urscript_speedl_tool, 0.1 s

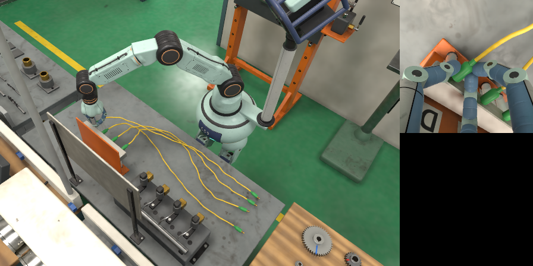R -358 1145 933, 0 100 2, 91 0 -41, 11, tips 0 -17 146, 12 10 145, -1 8 141. Base. Camera 2117, 8 78 62, 100 -10 0

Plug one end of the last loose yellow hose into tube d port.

speedl(in_tool([-0.020, -0.005, -0.005, 0.00, 0.00, 0.00]), a=5)
rq_move(255)
set_thumb([0.000, 0.000, 0.000])
set_index([0.000, 0.000, 0.000])
set_middle([0.000, 0.000, 0.000])
set_base([-0.003, 0.000, -0.01])
